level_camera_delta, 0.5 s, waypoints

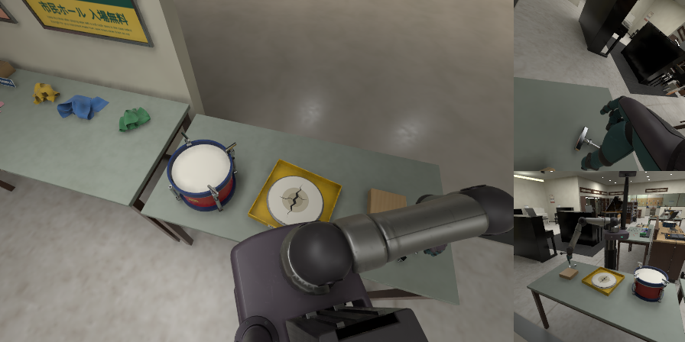R 674 941 208, 0 100 0, 57 0 -82, 59, tips 15 -4 125, 15 96 126, 6 44 74, -10 40 66, -22 39 60. Base. Head -13 60. Camera 1025, 0 86 51, 100 0 0

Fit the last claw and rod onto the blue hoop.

R497544499499499499492t500507500i500495500m500500499l500501499
